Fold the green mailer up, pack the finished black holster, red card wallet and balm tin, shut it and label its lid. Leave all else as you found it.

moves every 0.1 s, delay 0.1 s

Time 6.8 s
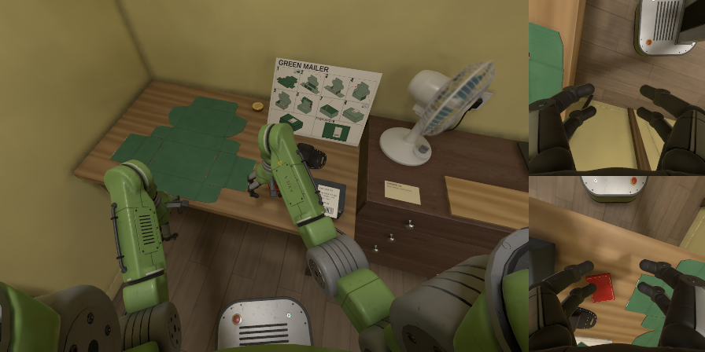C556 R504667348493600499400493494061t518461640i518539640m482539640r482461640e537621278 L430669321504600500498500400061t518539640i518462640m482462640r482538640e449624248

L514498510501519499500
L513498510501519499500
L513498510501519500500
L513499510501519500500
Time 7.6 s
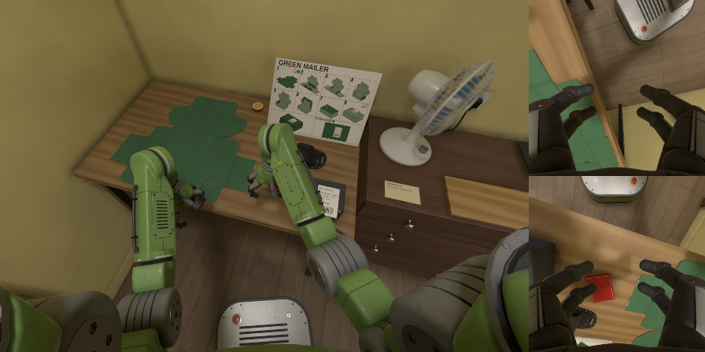C556 R504667348493600500400493494062t518461640i518539640m482539640r482461640e537621278 L441668330505600500444503417061t518539640i518462640m482462640r482538640e449622255

L513499510502519500500
L513499510501519500500
L513499509501519499500
L513498510502518499500
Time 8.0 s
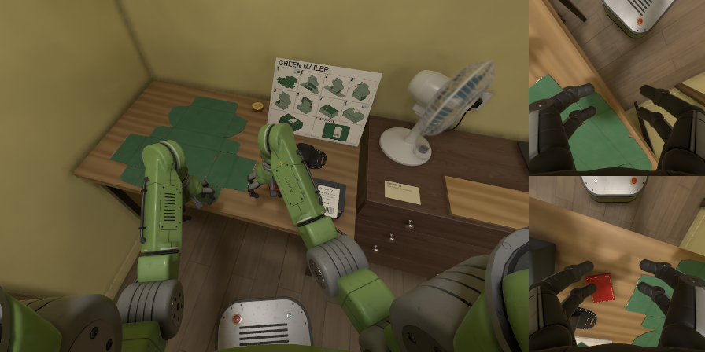C556 R504667348493600500400493494062t518461640i518539640m482539640r482461640e537621278 L447668335505600500423504436061t518539640i518462640m482462640r482538640e449621259

L513498510502518500500
L514498510501519500500
L513498510501519499500
L513498510502519499500
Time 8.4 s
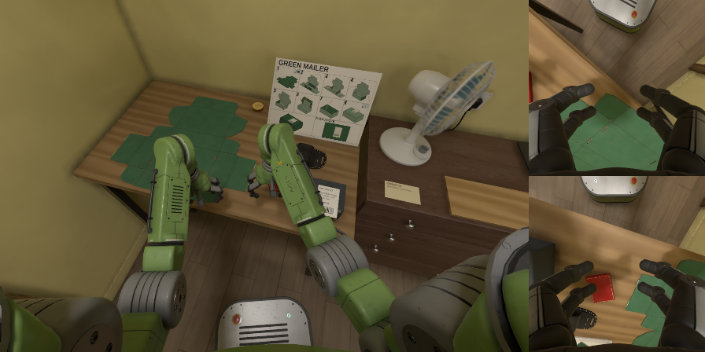C556 R504667348493600500400493494062t518461640i518539640m482539640r482461640e537621278 L452668340506600500408505460061t518539640i518462640m482462640r482538640e450619263

L513499510502519499500
L514499509502519500500
L512498509502518500500
L508499505501511500500
